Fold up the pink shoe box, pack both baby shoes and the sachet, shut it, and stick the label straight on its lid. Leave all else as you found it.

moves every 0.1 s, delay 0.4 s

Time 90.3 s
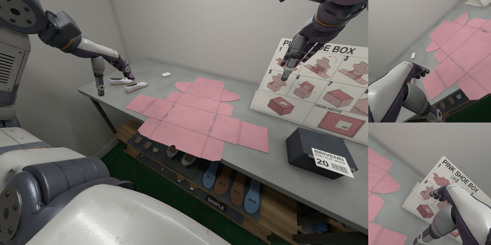C546 R580543349500600500551500586096t515488623i521606624m504606625r487607622l472604602e610528264 L446553345500600500449500414096t515512623i521394624m504394625r487393622l472396602e377561301 E530546

hold
R500499500 L500499500
R500496500e500496500 L500496500e500496500
R500491500e500491500 L500491500e500491500
R500486500e500486500 L500487500e500486499
R500483500e500482500 L500483500e500482499
R500479500e500479500 L500479500e500479500
R500475500e499476500 L500474500e501476502
R500472500e498475501 L500472500e502475504
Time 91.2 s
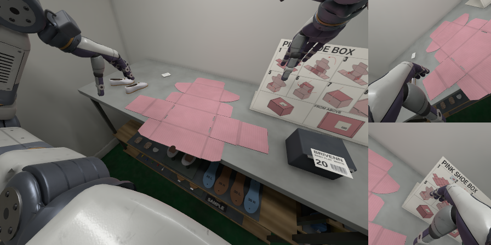C546 R580542349500600500551500586096t515488623i521606624m504606625r487607622l472604602e610527264 L446553345500600500449500414096t515512623i521394624m504394625r487393622l472396602e377560301 E530546

R500473500e499475501 L500473500e501475503
R500475500e500476500 L500475500e500475501
R500477500e500477500 L500477500e500476500
R500478500e500478500 L500478500e500478499
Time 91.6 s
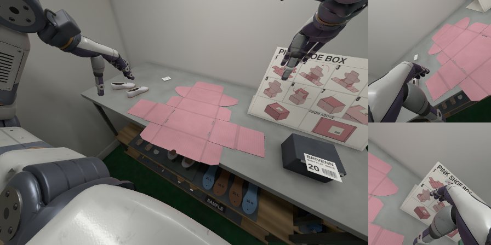C546 R580542349500600500551500586096t515488623i521606624m504606625r487607622l472604602e610527264 L446552345500600500449500414096t515512623i521394624m504394625r487393622l472396602e377560302 E530546

R500477500e500477500 L500477500e500478500
R500477500e500476500 L500477500e500477500
R500477500e500477500 L500478500e500477499
R500478500e500478500 L500479500e500478499
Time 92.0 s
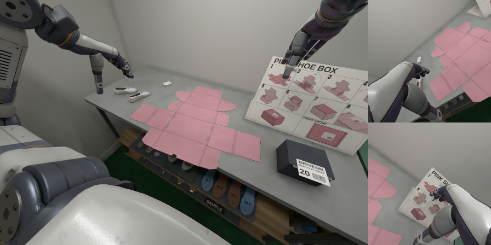C546 R580541349500600500551500586096t515488623i521606624m504606625r487607622l472604602e609526264 L446551345500600500449500414096t515512623i521394624m504394625r487393622l472396602e378558302 E530546

R500479500e500478500 L500479500e500478499
R500479500e500478500 L500478500e500478500
R500478500e500478500 L500478500e500478500
R500478500e500478500 L500478500e500478500
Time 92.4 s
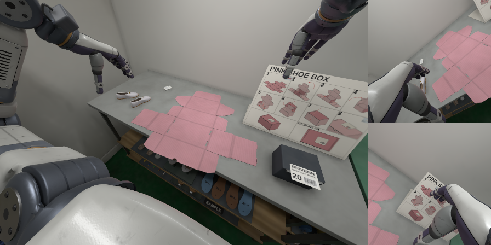C546 R580541349500600500551500586096t515488623i521606624m504606625r487607622l472604602e609526264 L446551345500600500449500414096t515512623i521394624m504394625r487393622l472396602e378559302 E530546

R500478500e500478500 L500478500e500478500
R500479500e500479500 L500479500e500479500
R500479500e500479500 L500479500e500479500
R500479500e500479500 L500479500e500479500
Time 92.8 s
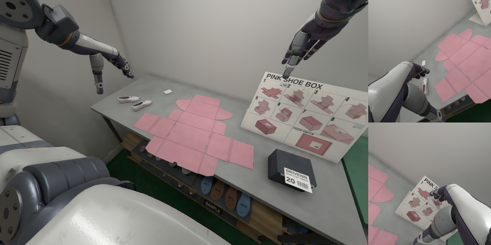C546 R580541349500600500551500586096t515488623i521606624m504606625r487607622l472604602e609526264 L446551345500600500449500414096t515512623i521394624m504394625r487393622l472396602e378558302 E530546

R500479500e500479500 L500479500e500479500
R500479500e500479500 L500479500e500479500
R500478500e500479500 L500478500e500478500
R500479500e500479500 L500479500e500479500
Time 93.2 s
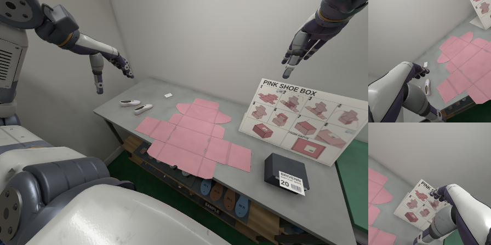C546 R580541349500600500551500586096t515488623i521606624m504606625r487607622l472604602e609526264 L446551345500600500449500414096t515512623i521394624m504394625r487393622l472396602e378559302 E530546

R500480500e500480500 L500480500e500480500
R500480500e500480500 L500480500e500480500
R500479500e500479500 L500480500e500480500
R500480500e500479500 L500480500e500480499
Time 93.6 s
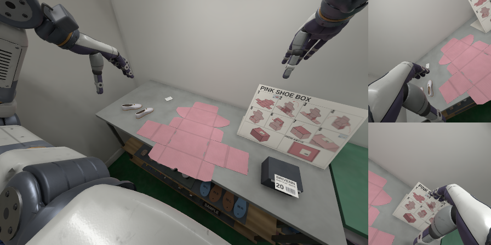C546 R580541349500600500551500586096t515488623i521606624m504606625r487607622l472604602e609526264 L446551345500600500449500414096t515512623i521394624m504394625r487393622l472396602e378558302 E530546

R500480500e500480500 L500480500e500480499
R500480500e500480500 L500480500e500480500
R500480500e500480500 L500480500e500480500
R500480500e500479500 L500480500e500479500
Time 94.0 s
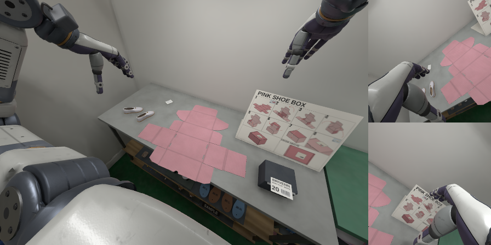C546 R580541349500600500551500586096t515488623i521606624m504606625r487607622l472604602e609526264 L446551345500600500449500414096t515512623i521394624m504394625r487393622l472396602e378559302 E530546

R500481500e501480500 L500481500e500480499
R500484500e502481500 L500484500e499482496
R500488500e502486500 L500488500e499486496
R500494500e501492500 L500494500e499492498
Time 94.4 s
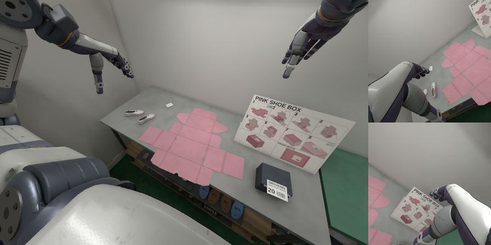C546 R580541349500600500551500586096t515488623i521606624m504606625r487607622l472604602e609527264 L446551345500600500449500414096t515512623i521394624m504394625r487393622l472396602e378559302 E530546

L500498500
hold
hold
hold
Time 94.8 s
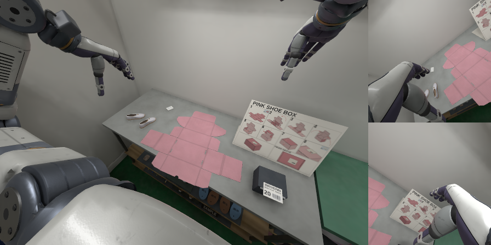C546 R580543349500600500551500586096t515488623i521606624m504606625r487607622l472604602e610528264 L446553345500600500449500414096t515512623i521394624m504394625r487393622l472396602e377561301 E530546

hold
E494505
E479520
E462536
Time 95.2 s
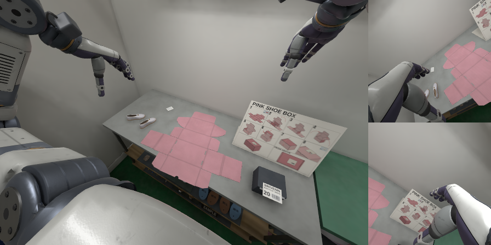C546 R580543349500600500551500586096t515488623i521606624m504606625r487607622l472604602e610528264 L446553345500600500449500414096t515512623i521394624m504394625r487393622l472396602e377561301 E530546

E458540
hold
hold
hold
hold
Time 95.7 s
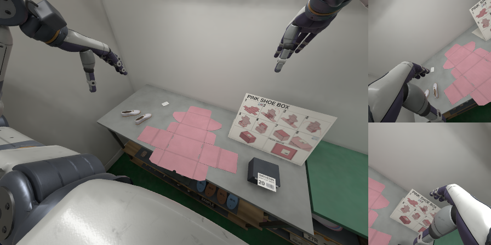C551 R569541357500600500543500590096t515488623i521606624m504606625r487607622l472604602e607527275 L435552341500600500458500409096t515512623i521394624m504394625r487393622l472396602e372559291 E525551

hold
hold
hold
Lt502499500i500499499
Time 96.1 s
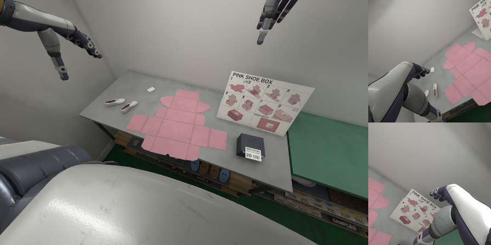C555 R559540363500600500535500594096t515488623i521606624m504606625r487607622l472604602e603525284 L427550336500600500465500406096t515512623i521394624m504394625r487393622l472396602e368558281 E521556

Lt527482502i501494497m500494499r500498500
Lt554452492i503477488m500480496r499489496l498497498
Lt557424473i504470481m500466488r497476488l495493495
Lt525411455i504473480m500466484r496472483l491486489
Lt489428458m500478486l490484486
Lt477458475m501490491r498488490
Li501497496m501494493r499492492l497496495
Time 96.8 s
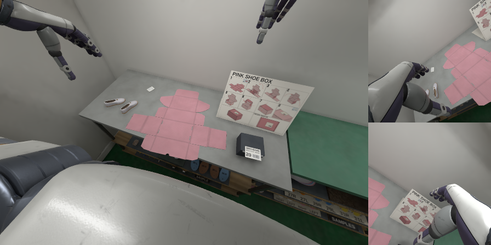C555 R559540363500600500535500594096t515488623i521606624m504606625r487607622l472604602e603525284 L427550336500600500465500406094t543495625i522386620m504386624r487390621l472395602e368558281 E521556

Lt493495498i501497496m500495494r499494494l499500499
Ri500501500 Lt496498500
Rt500495498i500507497m500503498r500501499 Ll499496495
Rt500487493i500513493m500511493r500507496l500503498 Lt499499499
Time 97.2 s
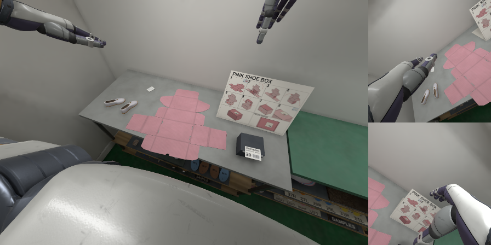C555 R559540363500600500535500594096t515488623i521606624m504606625r487607622l472604602e603525284 L427550336500600500465500406029t561400576i526359601m504351607r483360603l461380589e367558281 E521556

Rt500480488i500523485m500515490r500514492l499509493
Rt499481487i500521485m500520486r500516490l498517486
Ri500512490r500516488l498518483 Lt501500500
Rt500495495i500504494m500509493l498513487
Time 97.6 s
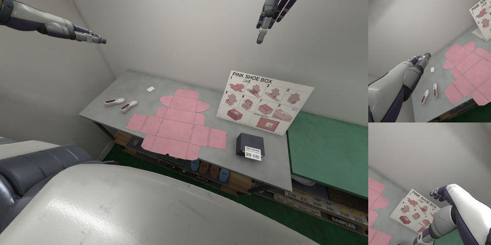C555 R559540363500600500535500594096t515486622i521608623m504608624r487607621l472604602e603525284 L427550336500600500465500406030t556397575i527357597m504347602r482355598l461381590e367558281 E521556

Rt500498497r500507494
Rr500503497l499503496 Lt499500500
Rt500499498
Rl500501499 L498502502t498499500
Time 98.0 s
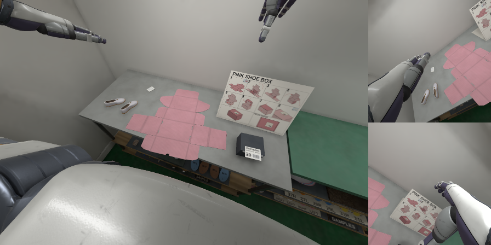C555 R559540363500600500535500594096t514465609i521629609m504629610r487626609l470621588e603525284 L427550336500600500465500406030t557396574i527357597m504347602r482355598l461380589e367558281 E521556

L494505505501501500500
L488510510
L483515514502502501500t499500500e499515490
L478522518502503501500e500521489
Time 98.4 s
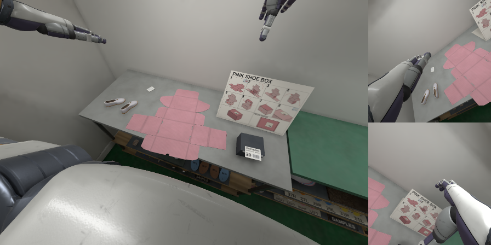C555 R559540363500600500535500594096t515464606i521630607m504631608r487631605l470624585e603525284 L427550336500600500465500406030t557397574i527357597m504347602r482355598l461380589e367558281 E521556

L473529522503504502500e501524486
L470537524502505502500t501500500e502530485
L468546525503506503500e504533483
L469555525503508503500e507538483
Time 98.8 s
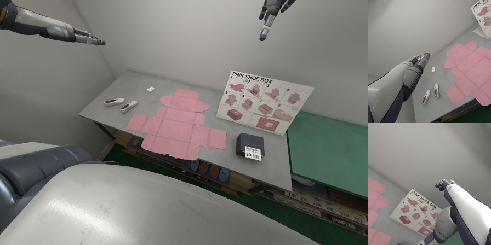C555 R559540363500600500535500594096t515463606i521630607m504631608r487631604l469625583e603525284 L424554340500600501463501407029t555396574i527357597m504347602r482355598l461380588e367561279 E521556

L471563524504509505500e510540483
L477572522504510506500t501500500e514543485
L484578520503512506500e517545487
L493580518503513506500e520543490
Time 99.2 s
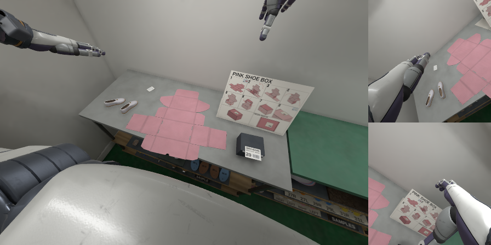C555 R559540363500600500535500594096t515463606i521630607m504631608r487631604l469625583e603525284 L412567349497600504457503410029t556396574i527357597m504347602r482355598l461380588e368572273 E521556

L502580515503515507500e523543492
L511579512504516508500t498500500e524540494
L519572510504516507500e525536496
L524564508504516506500t499500500e524532498
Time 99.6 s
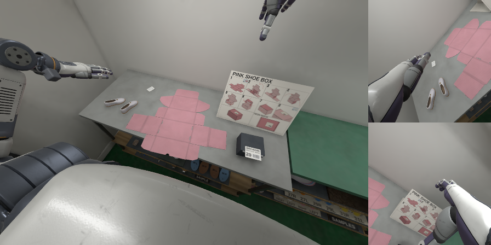C555 R559540363500600500535500594096t515463606i521630607m504631608r487631604l469625583e603525284 L403594358492599509445503416030t557396574i527357597m504347602r482355598l460379588e373588267 E521556

L527556506504515505500t498499500e523528499
L526545505504513505500t500499500e520522500
L523535503503510504500t498499500e516517500
L517523502502508503500t501500500e512512501
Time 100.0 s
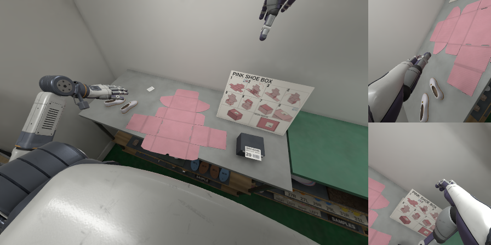C555 R559540363500600500535500594096t515463606i521630607m504631608r487631604l469625583e603525284 L406624363485598515429500429030t558397574i527357597m504347602r482355598l460379588e381603265 E521556

L510513501t499500500e507507500
L504504501501502500500
L501501500
hold
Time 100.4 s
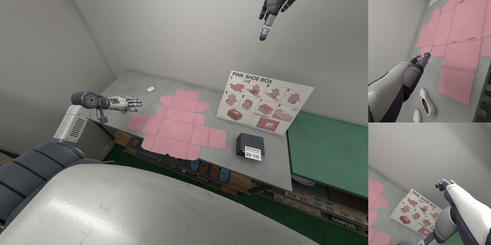C555 R559540363500600500535500594096t515463606i521630607m504631608r487631604l469625583e603525284 L415643366482596522418498443029t556396574i527357597m504347602r482355598l460379588e389612265 E521556

hold
R498513498499497500500t500505505i500492507m500491507r500492507l502493508 L501502501
R496529497498494499500t500512510i500488510m500487510r500488510l502490511 L502504503
R494549495497490498500i500489509m500488509r500488509l502490510 L503506505
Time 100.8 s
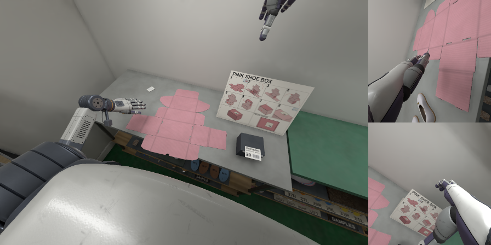C555 R559540363500600500535500594096t515463606i521630607m504631608r487631604l469625583e603525284 L418646366482595524416497446029t555396574i527357597m504347602r482355598l460379588e391614265 E521556

R493560494496487498500t500509507i500495504m500495504r500495504l501496504 L504506506
R492569493495485497500t500503503i500499500m501500500r500497502l501498502e515536497 L505509507
R491571492495484497500t500504501i500495502m500497500e512533497 L505511508l500501500
R490572492496484497500t500498497i500498501m500498501l500499501 L506512510
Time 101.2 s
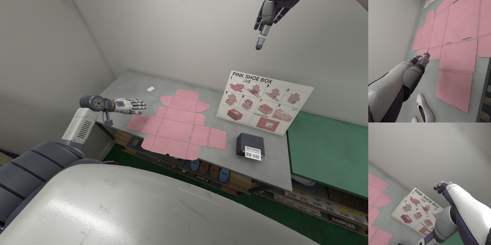C555 R558549362501600498529502596096t515473614i521619616m504619617r487620613l471616593e606531284 L419647367482595524416498446029t555396574i527357597m504347602r482355598l460379588e392614266 E521556

R490572492496484498500t500499499 L507513511
R491572492495484498500t500504502i500500501 L507515511l499496495
R492571492495485497500t501517506i500493503m500496501e502534498 L507516510
R491571492495485497500t500502501i500501500m500500501e500532498 L506516509
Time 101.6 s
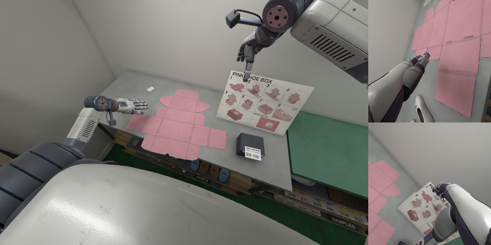C555 R555576358506600493509507599096t515478617i521615618m504616618r487617615l472614595e611544283 L421651370482595524416498446029t555396574i527357597m504347602r482355598l461381590e393615269 E521556

R490570491496485497500t500495498i500502499m500501500e498529499 L505515507
R490572491495484498500 L503516505
R491570492496484498500 L502514504
R491570493496485498500 L501514502
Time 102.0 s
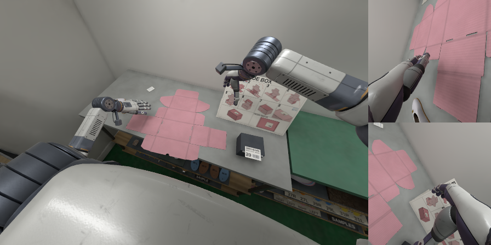C555 R551604355512599488489513598096t515486620i521612619m504614620r487617615l472614595e612558282 L423658374482595524416498446029t555396574i527357597m504347602r482355598l461380589e396617272 E521556

R491571492496485497500 L501513501
R492565493496488498500e487528501 L500511500
R494558494497490498500e488523501 L500509500
R497544497e490518500 L500507500
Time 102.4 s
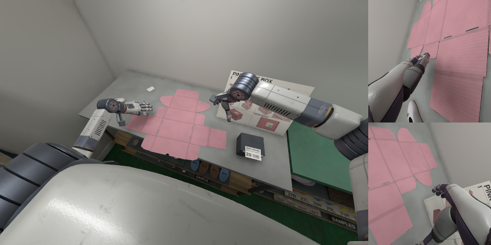C555 R548631352518597485469520593096t515477617i521616618m504617619r487617615l472614595e609570282 L424663376482595524416498446029t555396574i527357597m504347602r482355598l460380588e398619273 E521556

R499533498 L500505500
R500519500
hold
hold
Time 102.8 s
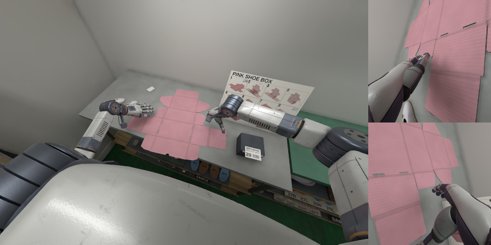C555 R546652350523596483457525587096t515477617i521616618m504617619r487617615l472614595e606578283 L424666376482595524416498446029t555396574i527357597m504347602r482355598l460380588e399619273 E521556

hold
hold
hold
Re500506497
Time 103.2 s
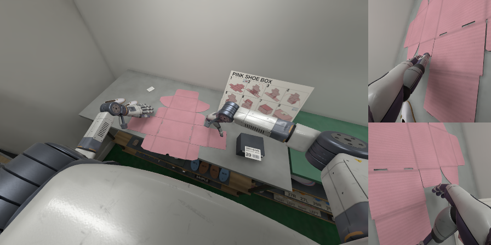C555 R546659349523596484457525587096t515477617i521616618m504617619r487617615l472614595e603583282 L424668376482595524416498446029t555396574i527357597m504347602r482355598l460379588e400620273 E521556

Re498519492
Re496529487
Re493534484 L500500500
R500500500e490534484
Re487533485
Re485532485
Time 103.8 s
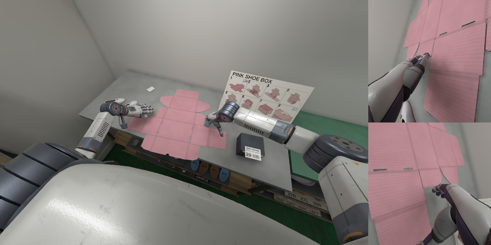C555 R546659349523596484457525587096t515477617i521616618m504617619r487617615l472614595e603589279 L424667376482595524416498446029t555396574i527357597m504347602r482355598l460379588e400620273 E521556

Re483531485
Re480531485
Re477529486
Re479523488 L500500500
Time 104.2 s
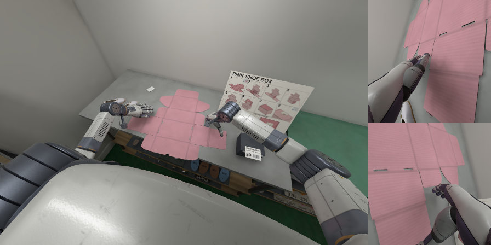C555 R545659350523596484457525587096t515477617i521616618m504617619r487617615l472614595e600598275 L424667376482595524416498446029t555396574i527357597m504347602r482355598l460379588e400620273 E521556

hold
hold
Ll500501500
hold
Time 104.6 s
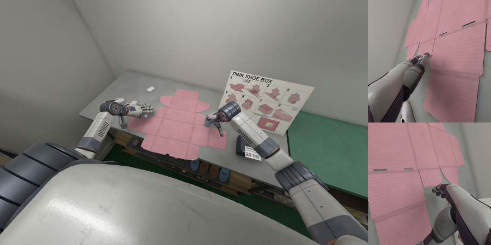C555 R545659350523596484457525587096t515477617i521616618m504617619r487617615l472614595e592610269 L424667376482595524416498446029t555396574i527357597m504347602r482355598l460379588e400620273 E521556

Ll500501500
R500501500 L500501500l499496495
R500508499 L500508500
R500516499 L500516499
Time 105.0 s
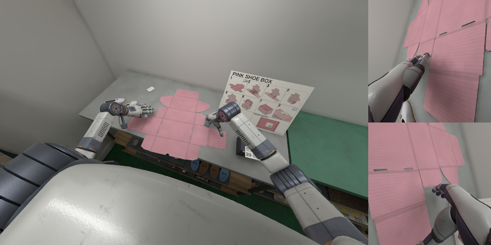C555 R546659350523596484457525587096t515477617i521616618m504617619r487617615l472614595e589613268 L424667376482595524416498446029t555396574i527357597m504347602r482355598l461380589e400620273 E521556

R499522497 L500522498
R498521496 L500521496
R494514489 L502513491
R492506482500501500500 L503506486500501500500
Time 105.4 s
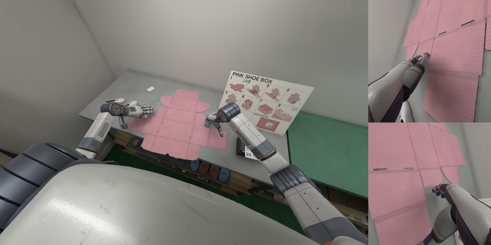C555 R546662349523596484457525587096t515477617i521616618m504617619r487617615l472614595e589614267 L424670376482595524416498446029t555396574i527357597m504347602r482355598l460380589e400620273 E521556

R492503471500503500500 L503503481499503500500m501500501
R494503464499504500500 L502502478499504501500
R495502459499504500500 L501501477499505501500i502502502
R495502457498504500500m502498501 L501501475499505501500i503502503m501500499
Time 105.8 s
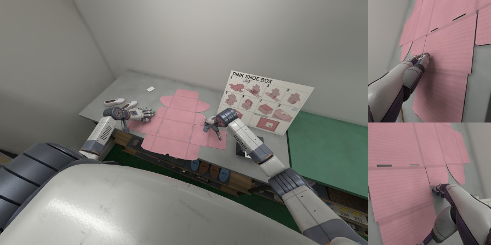C555 R544667347523596484457524587096t515477617i521616618m503618618r487617615l472614595e588616265 L425675374482595525416498446030t555396574i526355596m504347601r482355598l460380588e402621272 E521556

R495502455498505500500m502497501 L501502475499506501500i503503503m501500500e495497480
R495502456498505499500 L501502475500506501500i504503503
R496502463498504499500i501500501m501497502 L500502478m501502502
R497501471m501497502 L498501481499503501500m500502501
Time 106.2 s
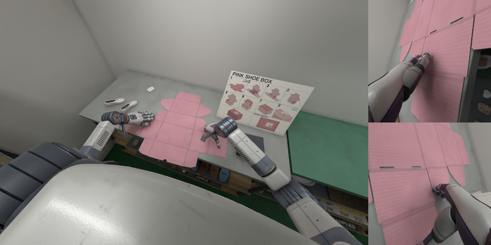C555 R541667332521596484462523590096t515477617i520616618m503619618r487617615l472614595e592621254 L426675365484595525413498451031t555396574i525355595m504346601r482355598l460380588e399620263 E521556

R498497481498501500500 L498497487i504503503
R500492488498501500500i501498500m501496501 L500492492499503501500
R506481496m500498500 L510488494498504497500l500498497
R512472501m499501499 L521487491497505492500i500500501
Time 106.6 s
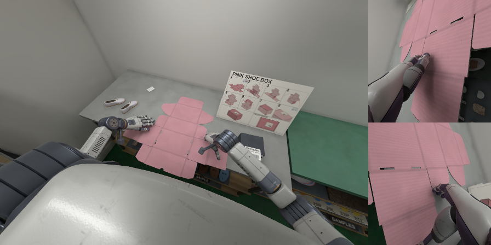C555 R540667318521596483467523592096t515477617i521617618m504618619r487617615l472614595e594624244 L426676357486595527410499455030t555396574i526356596m505347602r482355598l460379588e397619256 E521556

R519468501i500501499 L537493479496507485500i498499499
R522469498i500501500 L547501468495509481500i498498499e512508484
R525470497m500501500 L553506461495510478500
R524470497 L554508461495510477500
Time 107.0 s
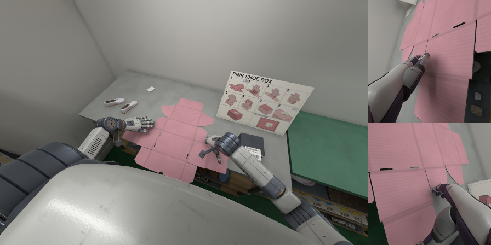C555 R541662315520596482468524592096t515477617i522615618m505614620r487617615l472614595e595624242 L428672354489596525409500459028t555396574i529358598m505347602r482355598l461379588e396618255 E521556

R523471497498501505500 L553509462494510478500i499500500
R520472497496501511500 L549509466495509480500
R516478497493502521500 L539508475496506486500
R510484498491504529500 L528507484498503492500
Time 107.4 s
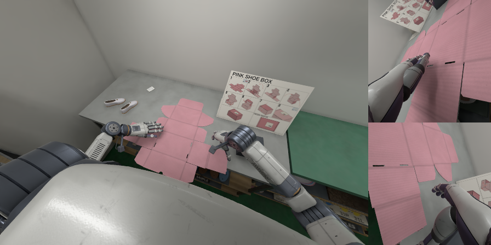C555 R549650314520596481468524592096t515477617i522616618m504616619r487617615l472614595e601619243 L447672341516597520407522469029t555396574i527356597m505347602r482355598l461380588e399620250 E521556

R505490499490505535500 L519505491
R502492500490505537500 L515505494
R502493499490505537500 L512505496
R501494499489505537500 L512505496
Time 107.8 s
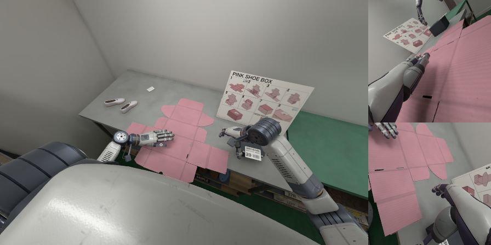C555 R556640313496596474465523591096t515477617i522616618m504617619r487617615l472614595e609615239 L466676329540591511412542477029t555396574i526356597m505347602r482355598l461380588e408625244 E521556

R501495498489505537500 L512505496
R500496498489504537500 L512505495
R500496498490504536500 L512505495
R499496498490504535500 L512505495
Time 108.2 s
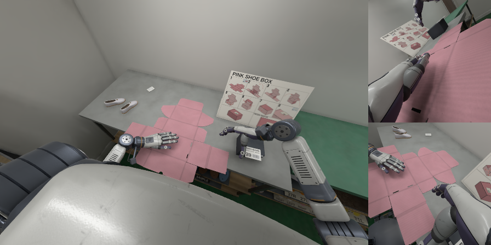C555 R555636312451579463461517590096t515477617i522616618m504617619r487617615l472614595e608617232 L472678327541591511412542477029t555396574i526356597m504347602r482355598l461379588e410626243 E521556

R499497498492504528500 L510504497
R499498498494503519500 L507503498
R499499499497501510500
L501501499
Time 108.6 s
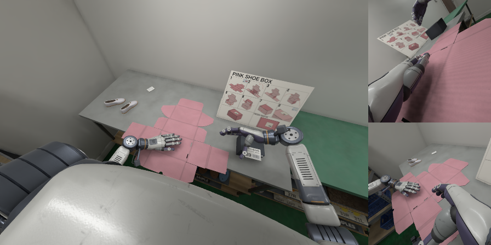C555 R554633311421546459459511591096t515477617i522616618m504617619r487617615l472614595e604621229 L476679325541591511412542477029t555396574i526356597m505347602r482355598l461379588e412627242 E521556

hold
R500500500500500500500
R500500500
L500504499
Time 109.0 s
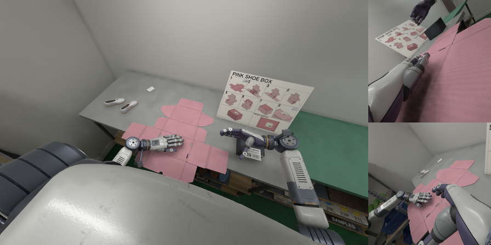C555 R553632311412523459460507591096t515477617i522616618m504617619r487617615l472614595e598625227 L478680324541591511412542477029t555396574i526356597m505347602r482355598l461379588e413627242 E521556

L499511498
L500515498501499499500
L500516499504498499500
L501512501509499497500
R500500500 L501506504514499495500
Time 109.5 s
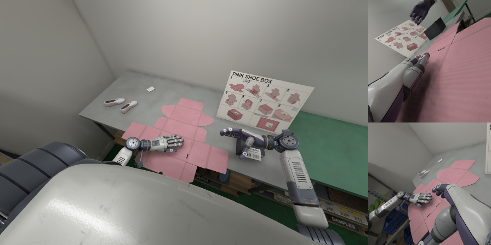C555 R553632311412523459460507591096t515477617i522616618m504617619r487617615l472614595e598625227 L478681324541591511412542477029t555396574i526356597m505347602r482355598l461379588e414627242 E521556

L502503506517500494500t501500501i501499499m500499500l500501500
L502502507519500494500m500500501e511503495
L502501508519500493500i500501500m500500501l499498497e504502499
L503501508520500493500i500500499l499496495e502502502
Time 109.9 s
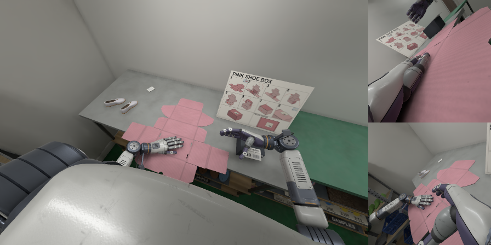C555 R553632311412523459460507591096t515477617i522616618m504617619r487617615l472614595e598625228 L479686325545587520415548480029t555396574i526356596m504347601r482355598l461379588e418629239 E521556

L503501508520500493500i500501500l499496494e506503503
L503499508520500493500i500500501l499496494e508504504
L502499508519500493500m500500499l500498496e510505505
L502498508519500494500t499501501m500501500l500501500e513506506
